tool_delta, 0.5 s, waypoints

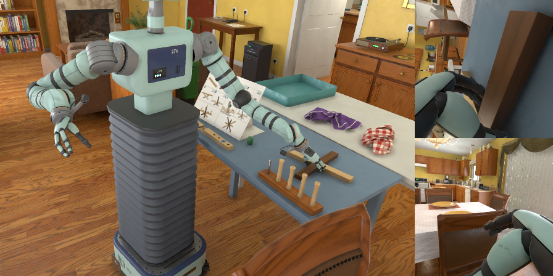R -345 495 839, 66 66 -36, -23 -28 -93, 81, tips 13 -10 103, 18 89 104, 3 90 105. L 521 789 1267, 38 86 35, -69 1 72, 50, tips 13 -8 105, 20 -71 105, 5 -70 106. Base. Camera 1606, 2 47 88, 100 -5 0

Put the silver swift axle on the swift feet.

R500500500500500500500 L487501457500501499500t500500500i500501500m500501500 B500500500
